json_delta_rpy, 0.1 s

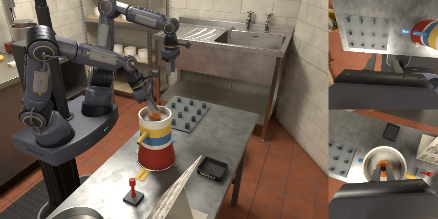R 469 62 261, 44 18 -88, 38 -92 0, 15. L 399 351 316, 0 0 -100, 0 -100 0, 40. Base. Camera 977 -809 839, -41 77 -50, 88 47 -1

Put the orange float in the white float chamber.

{"right": {"position": {"x": 0.4, "y": -0.2, "z": -3.7}, "grip": 0.09}}
